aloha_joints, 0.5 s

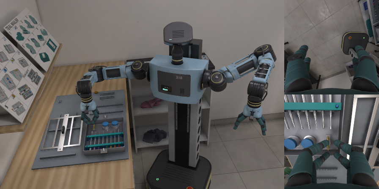R joints 61 75 -48 107 87 -105 88, 430 -381 72, 0 0 -100, 51 -86 0, 10, tips 19 -13 130, 19 13 131, -19 13 131, -19 -13 131. L joints 50 134 -47 132 117 -80 96, 252 441 110, 0 0 -100, 0 -100 0, 112, tips 19 66 131, 19 -66 131, -19 -66 131, -19 66 131. Torso joints 603. Base. Camera 1427 464 980, -76 -39 -51, -42 91 -6
[0.872, 2.340, -0.826, 2.308, 2.048, -1.402, 1.678, 1.00, 0.019, 0.066, 0.131, 0.019, -0.066, 0.131, -0.019, -0.066, 0.131, -0.019, 0.066, 0.131, 1.061, 1.312, -0.833, 1.864, 1.517, -1.839, 1.538, 0.09, 0.019, -0.013, 0.130, 0.019, 0.013, 0.131, -0.019, 0.013, 0.131, -0.019, -0.013, 0.131, 0.603, 0.000, 0.000, 0.000]

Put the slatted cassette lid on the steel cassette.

[0.873, 2.341, -0.827, 2.308, 2.048, -1.402, 1.677, 1.00, 0.019, 0.066, 0.131, 0.019, -0.066, 0.131, -0.019, -0.066, 0.131, -0.019, 0.066, 0.131, 1.230, 1.090, -0.875, 1.248, 1.247, -1.924, 1.086, 0.17, 0.019, -0.017, 0.130, 0.019, 0.018, 0.131, -0.019, 0.018, 0.131, -0.019, -0.018, 0.131, 0.603, 0.000, 0.000, 0.000]
